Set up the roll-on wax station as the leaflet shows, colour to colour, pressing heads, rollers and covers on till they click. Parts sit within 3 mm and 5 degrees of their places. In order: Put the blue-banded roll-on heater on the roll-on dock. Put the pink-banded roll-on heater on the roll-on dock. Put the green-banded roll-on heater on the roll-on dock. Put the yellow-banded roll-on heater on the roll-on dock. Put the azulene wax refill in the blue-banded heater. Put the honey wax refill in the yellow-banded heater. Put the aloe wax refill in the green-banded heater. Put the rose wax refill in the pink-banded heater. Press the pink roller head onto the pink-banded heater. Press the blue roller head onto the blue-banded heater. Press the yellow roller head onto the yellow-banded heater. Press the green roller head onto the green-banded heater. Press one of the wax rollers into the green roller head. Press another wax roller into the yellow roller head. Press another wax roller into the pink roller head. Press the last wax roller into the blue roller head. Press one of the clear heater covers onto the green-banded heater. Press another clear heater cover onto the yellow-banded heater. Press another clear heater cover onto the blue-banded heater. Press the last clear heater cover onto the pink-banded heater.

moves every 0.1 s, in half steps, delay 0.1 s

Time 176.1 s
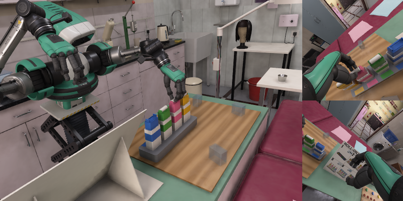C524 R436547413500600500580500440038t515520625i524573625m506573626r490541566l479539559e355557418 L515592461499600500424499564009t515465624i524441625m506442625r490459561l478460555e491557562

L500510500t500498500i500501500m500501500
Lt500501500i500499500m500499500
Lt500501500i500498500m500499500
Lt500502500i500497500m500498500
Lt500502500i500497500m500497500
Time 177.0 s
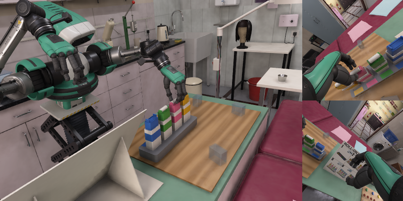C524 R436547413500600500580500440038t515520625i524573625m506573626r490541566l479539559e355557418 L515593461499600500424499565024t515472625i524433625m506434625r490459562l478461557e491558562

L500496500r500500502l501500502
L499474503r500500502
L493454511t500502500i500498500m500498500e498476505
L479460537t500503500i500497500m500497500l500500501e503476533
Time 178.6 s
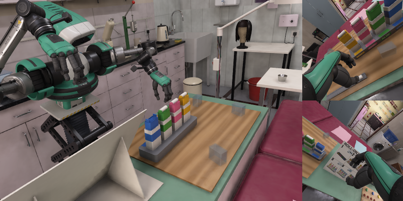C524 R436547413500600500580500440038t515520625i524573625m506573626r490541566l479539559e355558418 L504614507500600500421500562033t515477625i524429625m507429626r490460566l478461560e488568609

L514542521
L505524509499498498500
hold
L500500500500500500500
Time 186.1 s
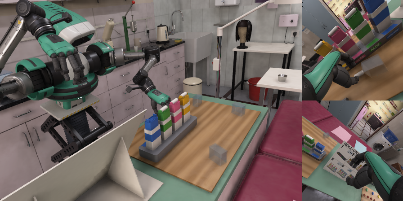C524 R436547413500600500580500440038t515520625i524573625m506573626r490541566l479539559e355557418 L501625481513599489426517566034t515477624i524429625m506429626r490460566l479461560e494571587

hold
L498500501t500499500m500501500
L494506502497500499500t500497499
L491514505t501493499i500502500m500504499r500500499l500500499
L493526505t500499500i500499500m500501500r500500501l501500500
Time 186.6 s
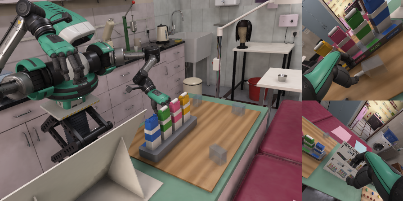C524 R436547413500600500580500440038t515520625i524573625m506573626r490541566l479539559e355557418 L501626481513598488427518566032t515476624i524429625m506429625r490460566l479461560e494572587

L496530501t500496500i500502500m500503499r500500499l500500499
L500522500t500501500m500502500r500500501l500500501
L500510500t500498500i500504500m500504500
Li500504500
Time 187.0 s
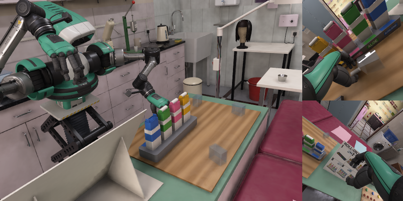C524 R436547413500600500580500440038t515520625i524573625m506573626r490541566l479539559e355558418 L500630482513598488427518566026t515472624i524430625m506432625r490460565l478461559e494574587

Li500504500
Lt500495499i500502500m500502499r500500499l501500499
Lt501489497i499504499m500505498r500500497l501500497
Lt500500501i500501500m500502500r500499500l501500500
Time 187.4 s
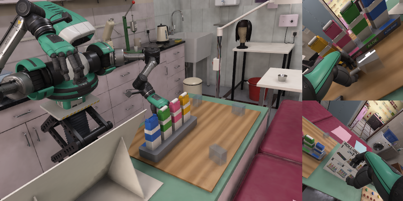C524 R436547413500600500580500440038t515520625i524573625m506573626r490541566l479539559e355557418 L500631482513598488427518566021t515471624i524435625m506435625r490460566l478461560e494574587

Lt500500501i500504500m500503501r500500501l500500501
Lt499502502m500502502
Lt500497500i500503500m500504500
Lt500496500i500504500m500499500
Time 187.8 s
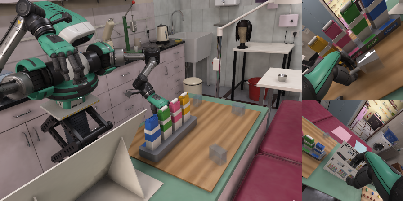C524 R436547413500600500580500440038t515520625i524573625m506573626r490541566l479539559e355557418 L500631482513598488427518566015t515468624i524438625m506439625r490460566l479461560e494574587

Lt500495500
Li500504500
Lt500498500i500501500m500502500
Lt500494498i499503499m500504499r500500498l500500498
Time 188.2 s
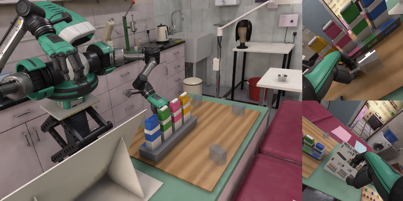C524 R436547413500600500580500440038t515520625i524573625m506573626r490541566l479539559e355557418 L500631482513598488427518566011t515464625i524440626m506438625r490460566l479461560e494574587

Lr500500497
Lt501493498i499505499m500505499l500500497
Lr500499498
Lm500504499r500499498
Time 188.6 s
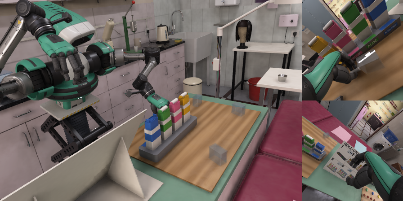C524 R436547413500600500580500440038t515520625i524573625m506573626r490541566l479539559e355558418 L500631482513598488427518565008t515463624i524441626m506440625r490460563l478461557e494574587

L500498500l501499499
L500476500
L498450501
L495420498e501464504
L488406491501500502500e501456491
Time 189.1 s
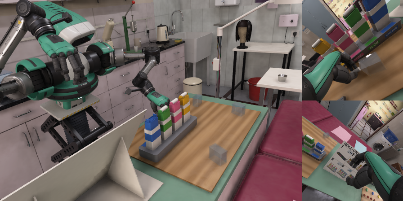C524 R436547413500600500580500440038t515520625i524573625m506573626r490541566l479539559e355558418 L500626482513598488427518566008t515464624i524441626m506441625r490459562l479460556e494573588

L473404478503500503500e502456470
L460414463505498507500e503462448
L446428449505496507500e500462428
L440442438506496506500e495466413
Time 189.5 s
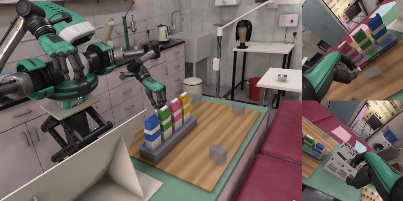C524 R436547413500600500580500440038t515520625i524573625m506573626r490541566l479539559e355558418 L495607478511599490426515565008t515464624i524441626m506441625r490459562l479460556e494564582

L451450426506498504500e488470405
L465454417504498505500e479474399
L485458410505496507500e473476404
L502460404505496507500e465478406
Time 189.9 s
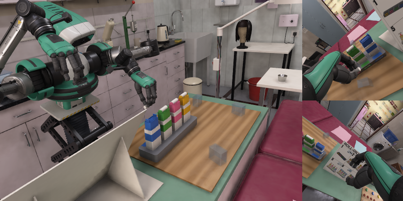C524 R436547413500600500580500440038t515520625i524573625m506573626r490541566l479539559e356558418 L484595461507600494424509564008t515464624i524441626m506441625r490459562l479460556e490556558

L517464403504498505500
L522468405502498506500
L524470411502496506500
L523476420
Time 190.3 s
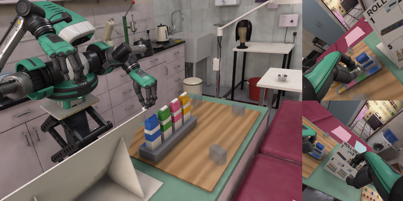C524 R436547413500600500580500440038t515520625i524573625m506573626r490541566l479539559e355557419 L487588441501600498422502562008t515464624i524441626m506441625r490459562l479460556e480553538

L518494443500498500500
L511508466500498500500
L507508485
hold
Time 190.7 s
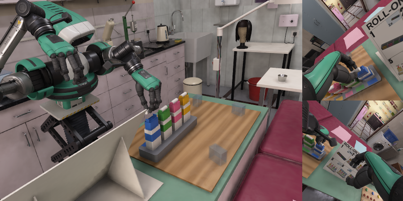C524 R435547413500600500580500440038t515520625i524573625m506573626r490541566l479539559e355557419 L490587430500600500421500561008t515464624i524441626m506441625r490459562l479460556e472554530

hold
Lt500492498i499505498
L503502501
L504506501497498499500
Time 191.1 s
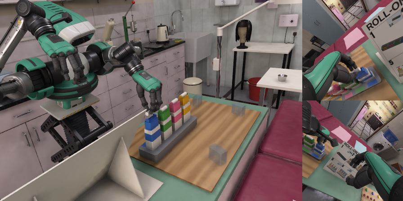C524 R436547413500600500580500440038t515520625i524573625m506573626r490541566l479539559e355557419 L490587429500600500421500561008t515464624i523441626m506441625r490459562l479460556e472554530

L506512500496494499500
L504512501
L502510499
L500508500
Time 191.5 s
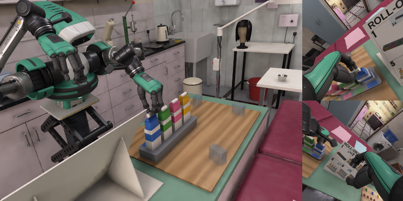C524 R436547413500600500580500440038t515520625i524573625m506573626r490541566l479539559e355557419 L491589429500600498419502559007t515464625i523442625m506441625r490459562l479460556e473555530

L500510500
L501512502
L500514500
L500516500
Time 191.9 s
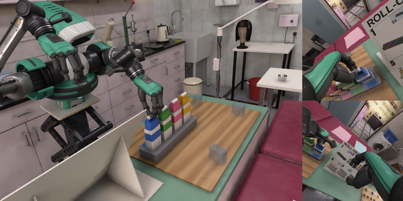C524 R436547413500600500580500440038t515520625i524573625m506573626r490541566l479539559e355557419 L491592429500600498419502559007t515463625i523442625m506441625r490459562l479460556e474557530

L498520501
L501522502t502492497i500503499
L503528501
L502530499
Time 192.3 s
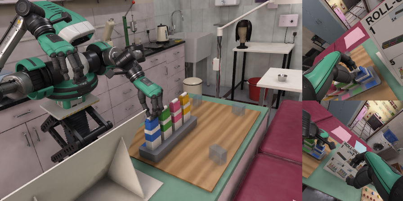C524 R435547413500600500580500440038t515520625i524573625m506573626r490541566l479539559e355557419 L491593429501600496419503559007t515464624i523442625m506441625r490459562l479460556e474557531

L502532499
hold
Lt501491498i499504499m500504499
L502520499
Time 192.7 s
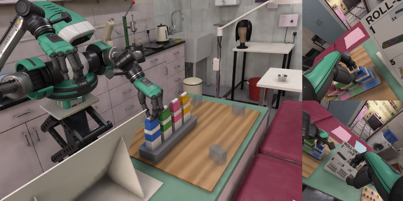C524 R435547413500600500580500440038t515520625i524573625m506573626r490541566l479539559e355557419 L491594429501600496419503559008t515464624i524442625m506441625r490459562l479460556e475558531

L502510499t501489497i499506499m500506499r500500498l500500499e499494496
L502496499t501487496m499506498l500500498
L500486500
L500486500
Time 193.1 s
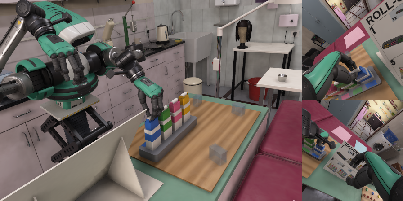C524 R436547413500600500580500440038t515520625i524573625m506573626r490541566l479539559e355558418 L491592429500600498419502559006t515463624i524442626m506442625r490459560l479460554e474556531

Lt501493498i499504498m500503499
hold
Lr500500501l500500501
Lt500499500i500501500
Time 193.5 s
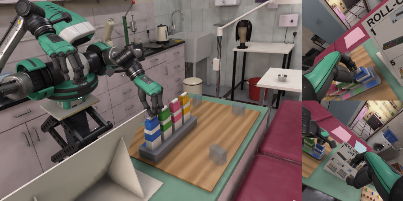C524 R435547413500600500580500440038t515520625i524573625m506573626r490541566l479539559e355558418 L491591429500600498419502559000t516456622i523445624m506445624r490459560l479460554e474556530

Lt499507502i501501501m500502501r500501506l500501505
hold
L498502501i500503501m500503501
Lt500502501
